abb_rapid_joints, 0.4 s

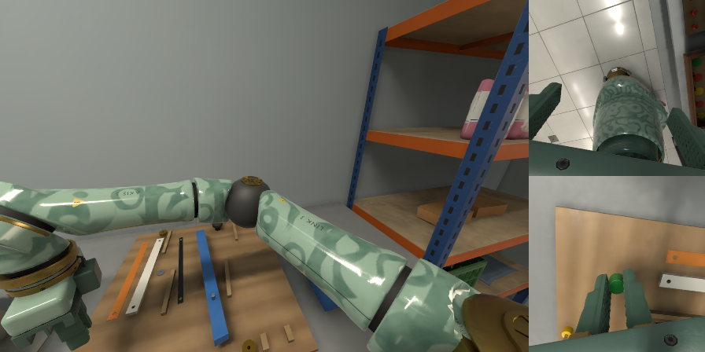R joints 114 8 -84 80 -126 120 131, 554 11 94, 0 0 -100, 99 -15 0, 15. L joints 63 96 -35 144 142 -116 119, 330 350 63, -7 -1 -100, 49 -87 -3, 110. Torso joints 152. Base. Head -46 20. Camera 222 -66 423, 65 -67 -35, -72 -70 0
T_ROB_R: MoveAbsJ [114.5,7.7,-84.4,80.5,-125.9,119.8,131.3], vmax, fine, tool0;
T_ROB_R: g_MoveTo 14.7;
T_ROB_L: MoveAbsJ [63.0,95.9,-35.5,143.9,141.9,-115.8,118.6], vmax, fine, tool0;
T_ROB_L: g_MoveTo 110.0;
Set_torso [152.4];
Set_base [0.0,0.0,0.0];
Set_head [-45.8,20.3];

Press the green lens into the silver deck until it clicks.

T_ROB_R: MoveAbsJ [114.8,10.7,-84.4,84.0,-125.2,119.9,129.5], vmax, fine, tool0;
T_ROB_R: g_MoveTo 0.0;
T_ROB_L: MoveAbsJ [63.0,95.8,-35.3,144.0,142.1,-116.0,118.9], vmax, fine, tool0;
Set_base [-0.1,-0.1,0.0];
